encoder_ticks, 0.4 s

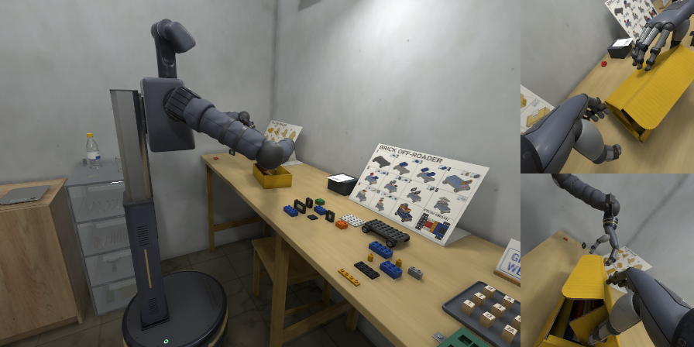R joints 56 42 -72 95 110 -30 -51, 542 -29 134, 14 45 -88, 27 84 48, 96, tips 15 -11 123, 21 95 126, 4 106 125, -12 107 122, -28 104 102. L joints 56 51 -59 99 74 -59 12, 560 184 142, -12 -15 -98, -85 53 3, 60, tips 15 -10 124, 21 -85 125, 4 -84 125, -12 -85 122, -27 -87 110. Torso joints 805. Base. Camera -91 -1088 477, 44 84 -32, 89 -46 3
2684,2527,1227,3125,3298,1705,1472,96,15,-11,123,21,95,126,4,106,125,-12,107,122,-28,104,102,2681,2626,1374,3173,2884,1375,2186,60,15,-10,124,21,-85,125,4,-84,125,-12,-85,122,-27,-87,110,805,0,0,2048

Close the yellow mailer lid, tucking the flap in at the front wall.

2684,2528,1227,3125,3298,1703,1472,94,15,-10,124,20,93,127,4,107,126,-12,107,122,-29,104,102,2822,2502,1311,3210,2736,1111,2448,60,15,-9,124,21,-85,125,4,-85,125,-12,-85,122,-27,-87,110,805,0,0,2048
